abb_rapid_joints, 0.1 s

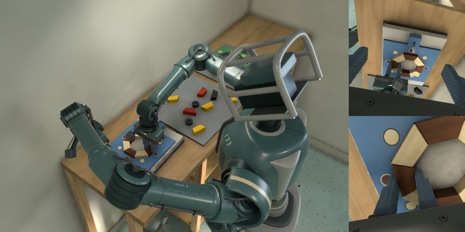R joints 97 22 -107 98 -85 75 -3, 440 -52 64, 0 1 -100, 98 -22 -1, 25. L joints 127 32 -126 80 -41 78 109, 510 157 255, -7 -28 -96, 97 -26 0, 110. Torso joints 405. Base. Camera 6 758 1139, 27 -66 -70, -93 -38 0
T_ROB_R: MoveAbsJ [96.7,22.0,-106.9,97.9,-85.3,74.7,-3.0], vmax, fine, tool0;
T_ROB_R: g_MoveTo 24.7;
T_ROB_L: MoveAbsJ [127.5,31.5,-125.9,79.6,-40.7,78.0,108.5], vmax, fine, tool0;
T_ROB_L: g_MoveTo 110.0;
Set_torso [404.9];
Set_base [0.0,0.0,0.0];

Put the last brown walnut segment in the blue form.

T_ROB_R: g_MoveTo 34.7;
Set_base [0.1,-0.1,0.0];
